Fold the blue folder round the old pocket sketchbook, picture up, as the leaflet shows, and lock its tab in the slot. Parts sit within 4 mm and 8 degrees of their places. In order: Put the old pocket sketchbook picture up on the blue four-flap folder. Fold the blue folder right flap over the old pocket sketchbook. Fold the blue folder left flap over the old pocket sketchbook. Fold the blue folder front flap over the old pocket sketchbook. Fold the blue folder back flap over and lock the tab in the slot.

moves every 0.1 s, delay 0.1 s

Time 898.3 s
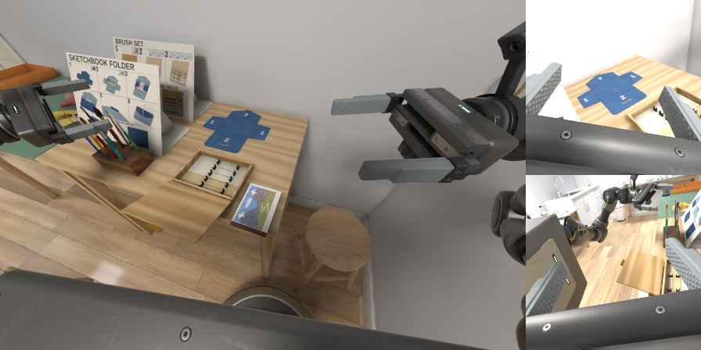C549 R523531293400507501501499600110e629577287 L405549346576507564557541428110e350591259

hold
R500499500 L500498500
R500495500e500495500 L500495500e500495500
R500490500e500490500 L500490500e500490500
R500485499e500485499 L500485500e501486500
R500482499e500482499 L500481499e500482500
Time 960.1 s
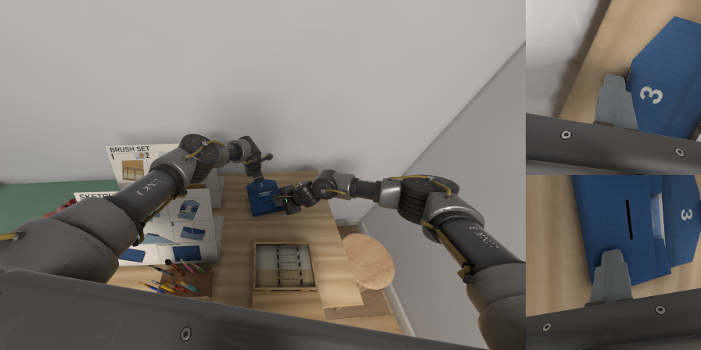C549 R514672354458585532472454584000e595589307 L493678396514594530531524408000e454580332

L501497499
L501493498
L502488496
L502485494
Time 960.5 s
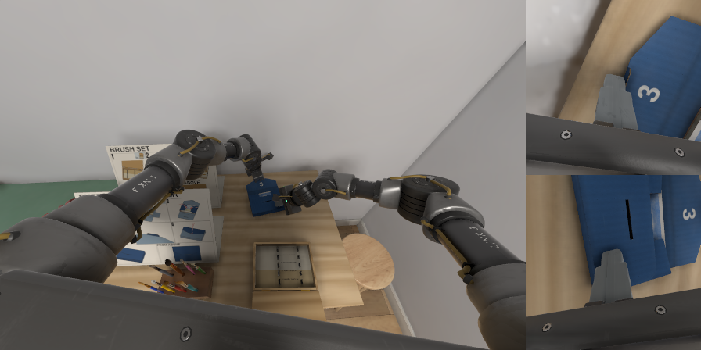C549 R514672353458585532472454585000e595589306 L493676395514594530531525408000e452577333

L503484491499500500500e485486506
L504485488
L502491495
L498501511
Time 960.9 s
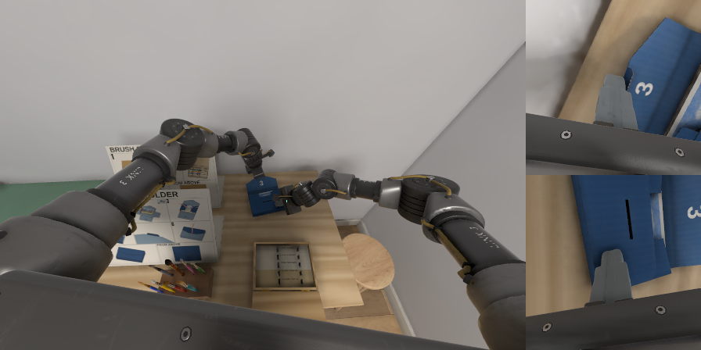C549 R514672353458585532472454585000e595589306 L494668392513594531531526408000e446571336

L496514519
L497526515
L499528506
L500519500
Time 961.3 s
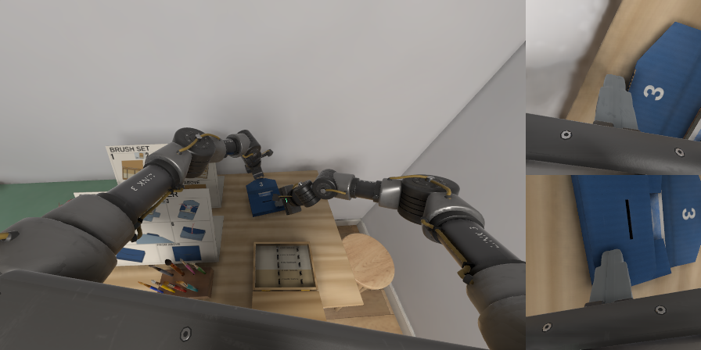C549 R514672353458585532472454585000e595589306 L493675397514595529531524408000e452576333

L501509498
L501504495
L502499495
L501493497
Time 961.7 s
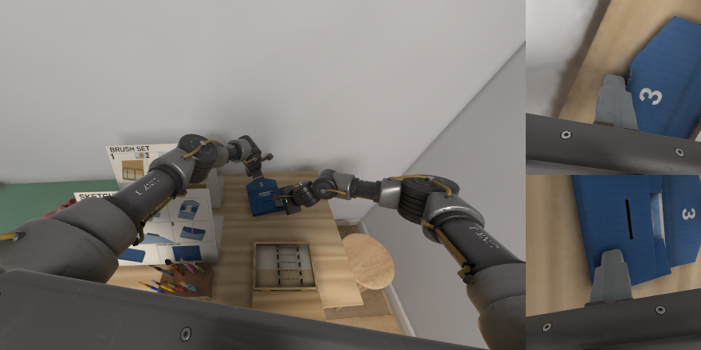C549 R514672353458585532472454584000e595589307 L493678396514594530531525408000e453580332

L502489495495500499500
L502487493488500496500
L503488489483500494500
L504491485481500494500
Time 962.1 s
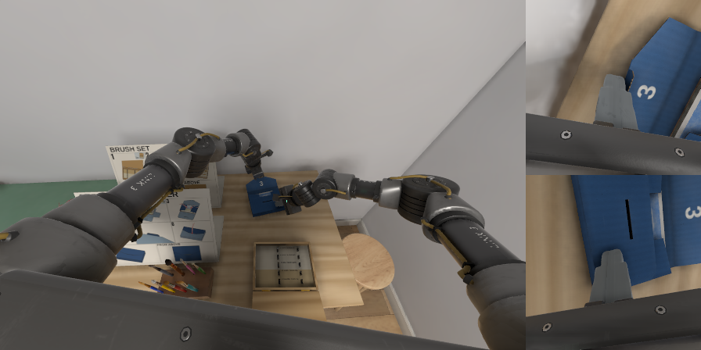C549 R514672353458585532472454585000e595589307 L494672394517596521532515406000e452576334

L505495482482500494500
L506502480486500494500
L506507477491500495500
L505505479496500497500
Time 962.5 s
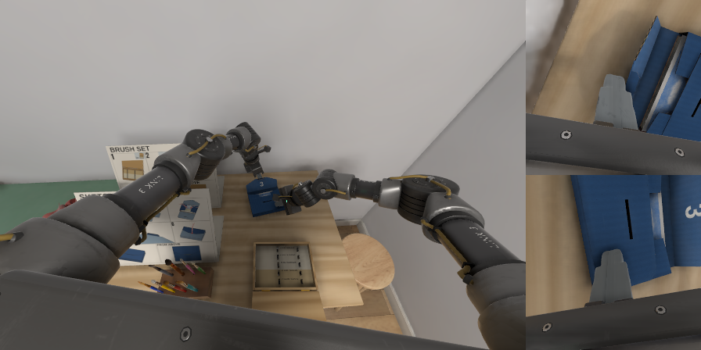C549 R514672353458585532472454585000e595589307 L495669389524597502532494406000e458576332

L504496484499500498500
L504492484500500498500
L504491483502500498500
L505494482504500499500
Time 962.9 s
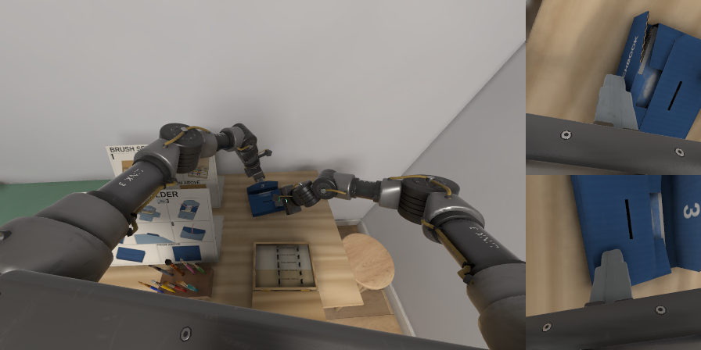C549 R514672353458585532472454585000e595589307 L497668379528596500532491406000e446574335

L505499481507500500500
L505503480511500501500e474507499
L505507481513500502500
L504510485513500504500
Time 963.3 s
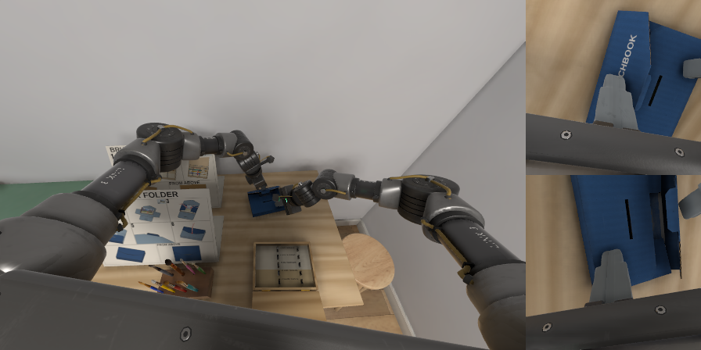C549 R514672353458585532472454585000e595589307 L499667372528595510532501405000e433573336

L503509491510500504500
L502506496505501502500
hold
hold
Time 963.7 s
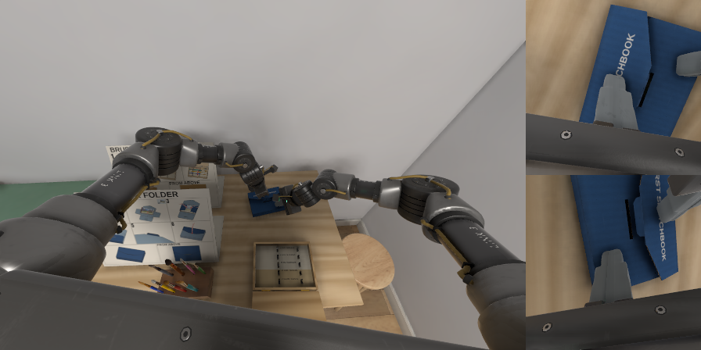C549 R514672354458585532472454584000e595589307 L500670367524594524531516406000e431576335

L500502500
L501503498
L501504498
hold
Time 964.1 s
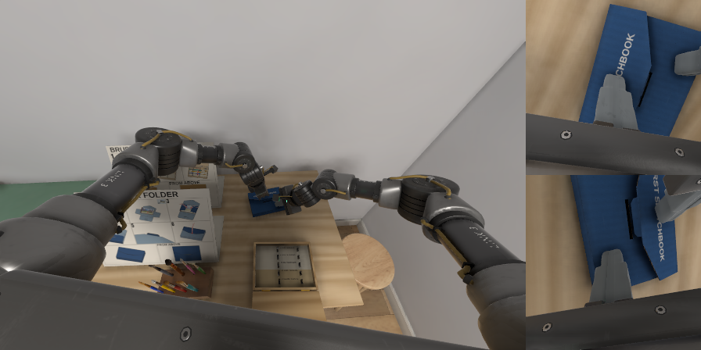C549 R514672353458585532472454585000e595589307 L500670367524594524531516406000e431576335

hold
L500502501
hold
hold
